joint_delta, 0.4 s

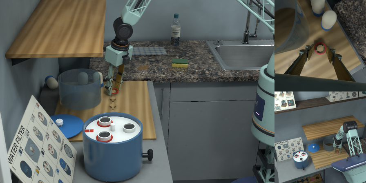R joints 7 47 103 -18 21 49, 857 -142 30, 15 -13 -98, -64 -77 0, 58. Torso joints 216. Camera 837 1749 946, -5 -89 -45, -100 5 0

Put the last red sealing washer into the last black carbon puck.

R484472513506518506486
